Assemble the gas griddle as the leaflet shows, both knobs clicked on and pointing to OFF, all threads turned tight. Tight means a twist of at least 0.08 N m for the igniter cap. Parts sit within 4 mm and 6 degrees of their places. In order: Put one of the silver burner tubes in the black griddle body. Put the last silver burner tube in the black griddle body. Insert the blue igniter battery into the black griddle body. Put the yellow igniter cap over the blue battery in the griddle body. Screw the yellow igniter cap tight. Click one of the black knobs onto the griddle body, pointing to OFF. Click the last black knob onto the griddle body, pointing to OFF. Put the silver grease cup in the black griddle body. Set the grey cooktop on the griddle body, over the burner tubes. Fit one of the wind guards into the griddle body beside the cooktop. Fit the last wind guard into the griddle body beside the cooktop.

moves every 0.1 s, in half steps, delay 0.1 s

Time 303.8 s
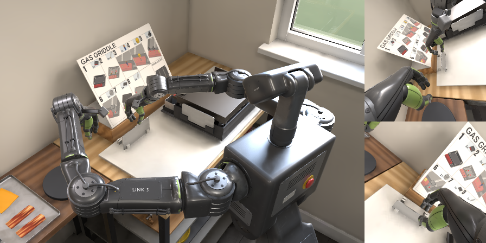C539 R457731532500600501419500558018t515530624i524563625m506563625r490540566l479539559e554684530 L424708488499600501489500401018t515470624i524436626m507437625r490460566l479461559e444679396

R500516500
R498536501499502498500
R500538500e488516489
R502530499e493510493
R504516499
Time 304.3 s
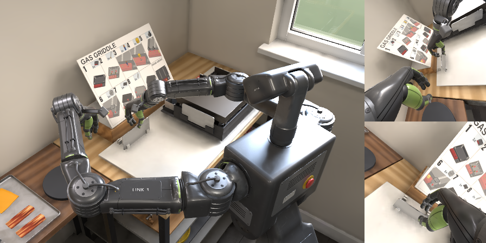C539 R456737532501600500419501559018t515530624i524563625m506563625r490540566l479539559e553687529 L424708488499600501489500401018t515470624i524436626m507437625r490460566l479461559e444679396

hold
hold
Rt500505500i500495500m500495500
hold
Rt500505500i500495500m500495500
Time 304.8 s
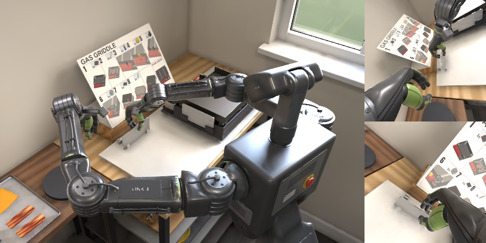C539 R456740532501600500419501559016t515531624i524562625m506562626r490540566l479539559e553688529 L424709488499600501489500401018t515470624i524436626m507437625r490460566l479461559e444678396

Rt500504500i500495500m500494500
Rt500504500i500495500m500495500
Rt500504500i500495500m500494500
Rt500505500i500495500
Rt500505498i499498499m500498498
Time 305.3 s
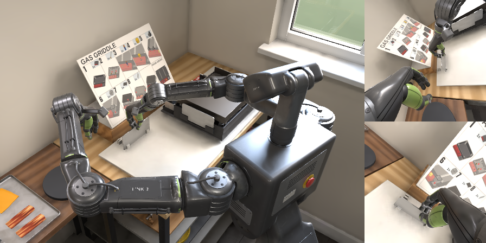C539 R456740532501600500419501559001t515538625i524554626m506554626r490540566l479539559e553687529 L424708488499600501489500401018t515470624i524436626m507437625r490460566l479461559e444678396

Rt501513495i498495497m499495496r500500498l500501498
Rt502520491i498492495m499491494r500500497l501500497
Rt502520492i498490496m499490495r500500497l501500497
R503492501t502519492i498490496r500500497l501500497
R504470499m499490495r500500497
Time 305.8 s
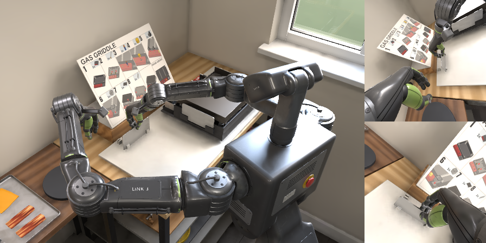C539 R456740532501600500419501559000t515540624i524553625m506553625r490540563l479539557e553688529 L424709488499600501489500401018t515470624i524436626m507437625r490460566l479461559e444678396

R504444499r500500497l500500498
R508418502500502500500r500500497l500500498
R513400505500504500500
R524392513500508500500r500501498l500501498
R534396520500512500500e513440505
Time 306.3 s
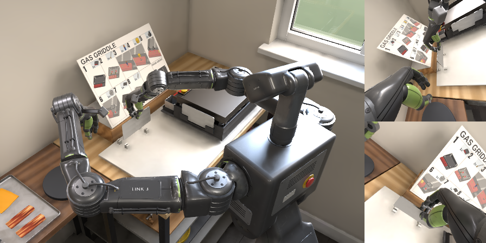C539 R457723533501600500420500560000t515540624i524553625m506553625r490540559l479539553e553680529 L424708488499600501489500401018t515470624i524436626m507437625r490460566l479461559e444678396

R546404531500518500500
R558416538500522500500r499501499l500501499
R569428547500526500500
R579444555500530500500
R585458560500532500500r500501499l500501499
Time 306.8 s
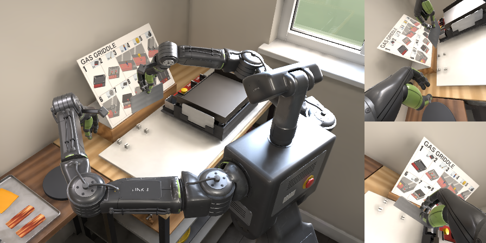C539 R470699542501600500432500574000t515540624i524553625m506553625r490541557l478541551e562666534 L424708488499600501489501401018t515470624i524436626m507437625r490460566l479461559e444679396

R588470560502534499500e554480528
R588480560502536499500e554484526
R589486562500536500500e556492524
R591490564499536498500e556496522
R591488564502536499500
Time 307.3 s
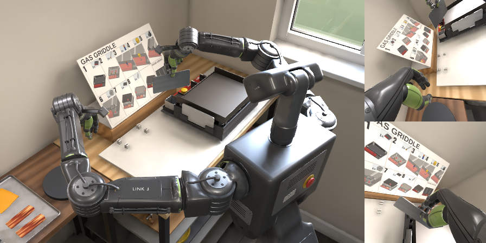C539 R494692559500600501460499592000t515540624i524553625m506553625r490542556l478542551e579662543 L424709488499600501489500401018t515470624i524436626m507437625r490460566l479461559e444679396

R592488563502536499500
R592490563500534500500
R589488562500534500500
R589488562502536499500e545496508
R589488562502536499500e545494505
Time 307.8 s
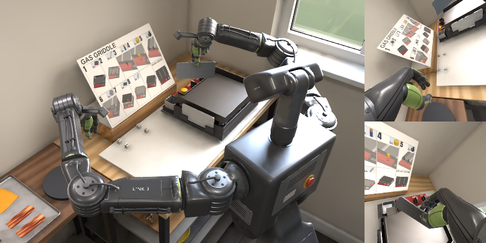C539 R518690577501600501493499600000t515540624i524553625m506553625r490542556l478542551e594662548 L424708488499600501489500401018t515470624i524436626m507437625r490460566l479461559e444678396

R589488562500536500500e544498504
R592490563500536500500e537502504
R589490562502534499500e531502503
R589494562502534499500e528502502
R589500562502536499500e526504502
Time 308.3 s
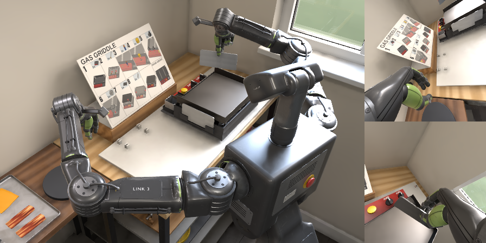C539 R543687594501600501526498596000t515540624i524553625m506553625r490542556l478542551e606662549 L424708488499600501489500401018t515470624i524436626m507437625r490460566l479461559e444679396

R584518558500534500500e524512503
R578536553501532502500e525520505
R564554543502526499500e521528505
R546566531502518499500e516532506
R528576519500510500500e518536505
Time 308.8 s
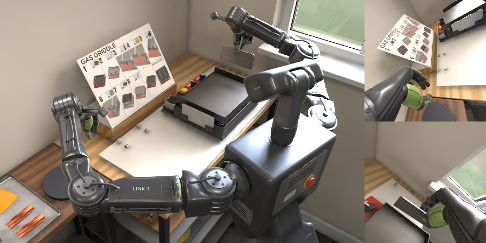C539 R565695610502600501554498584000t515540624i524553625m506553625r490542556l478542551e614666550 L424708488499600501489500401018t515470624i524436626m507437625r490460566l479461559e444679396

R518580512500506500500e515538504
R509572503i497489495r500501500e508532504
R504558499502502499500e504524502
R501530497
hold
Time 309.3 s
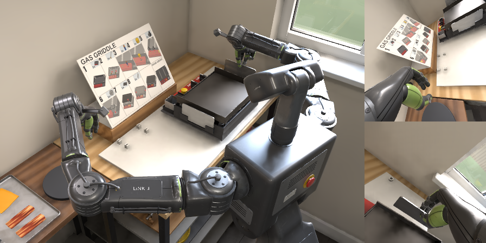C539 R569715613503600502559497581000t515540624i523553625m506552625r490543556l478542551e618675551 L424708489499600500489500401018t515470624i524436626m507437625r490460566l479461559e444678396

hold
hold
hold
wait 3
R499498496
hold
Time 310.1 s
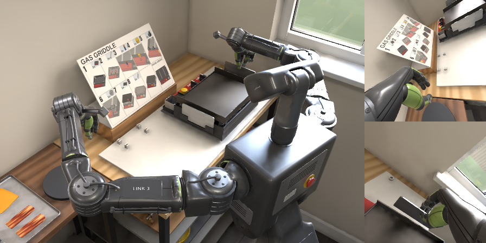C539 R569716613503600502559497580000t515540624i523553625m506552625r490543556l478542551e618675551 L424708488499600501489500401018t515470624i524436626m507437625r490460566l479461559e444678396

hold
R502496499
hold
R502496499499500503500
R501498497498500504500
R502500496496500505500
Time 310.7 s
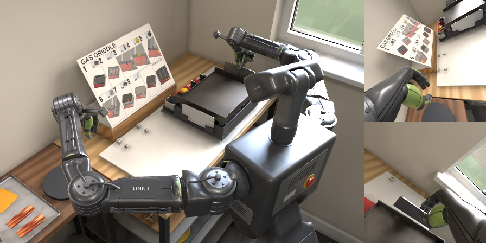C539 R569716613502600501559498580000t515540624i523553625m506552625r490543556l478542551e618675551 L424708488499600501489500401018t515470624i524436626m507437625r490460566l479461559e444678396

R502502496496498505500
R504502495496498505500
hold
hold
hold
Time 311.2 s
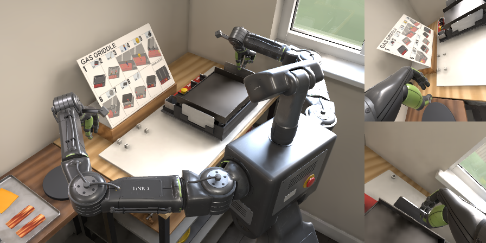C539 R569717612498600499559502581000t515540624i523553625m506552625r490543556l478542551e620676551 L424708488498600501489500401018t515470624i524436626m507437625r490460566l479461559e444678396

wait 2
R501508497
R501518497498500501500
R499520496497500502500
R498516494497500502500
R499514496497500502500
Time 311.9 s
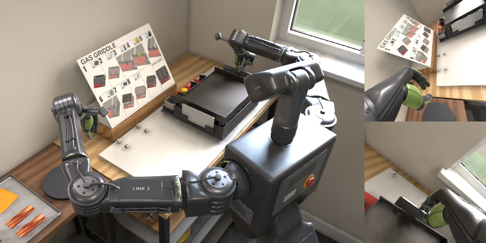C539 R568721612497600497559504581000t515540624i523552625m506552625r490543556l478542551e620677551 L424708488499600501489500401018t515470624i524436626m507437625r490460566l479461559e444678396

R501514497
R501514497
R501512497
R499508496
Rt501518492
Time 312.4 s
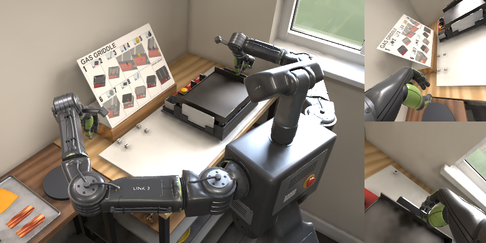C539 R568725611497600496559505581000t515540624i523553625m506553625r490543556l478542551e620679551 L424708489498600501489500401018t515470624i524436626m507437625r490460566l479461559e444678396

hold
hold
hold
R499502496497500502500
R499506496495500503500
R499510496493500505500
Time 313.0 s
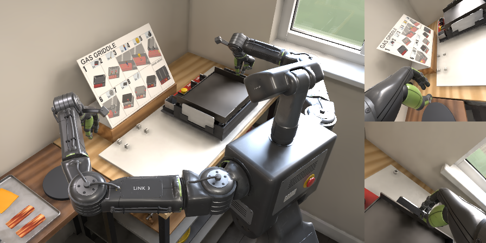C539 R568726612496600495559507581000t515541623i523553625m506553625r490543556l478542551e620679551 L424708489498600500489500401018t515470624i524436626m507437625r490460566l479461559e444678396

R498510497493500505500t501513495i498491497m500492497
R498506497t500505499i499497499m500497499
R498502497t500499500i500501500m500501500
R501502497t500497500i500503500m499503500
Rt500495499i500504499m500504499
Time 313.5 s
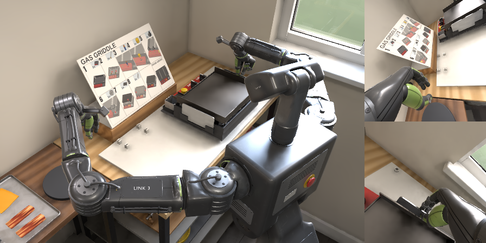C539 R569727612493599491559512580000t515540624i523554626m506554626r490543556l478542551e620680551 L424708489498600500489500401018t515470624i524436626m507437625r490460566l479461559e444678396

Rt500495500
Rm500502500
R499500498t500494501
Rt500494501
Rt500494501
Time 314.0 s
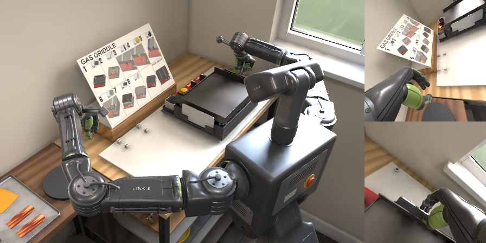C539 R569727612493599491559512580005t515538623i523558625m505558625r490543556l478542551e620680551 L424708488498600501489500401018t515470624i524436626m507437625r490460566l479461559e444678396

R499500496t500493502
R499496496
R498480494t500493502
R498458494t500489502i500504501m500504500r500499502l500499501
R498432494t500489502r500500504l501497503
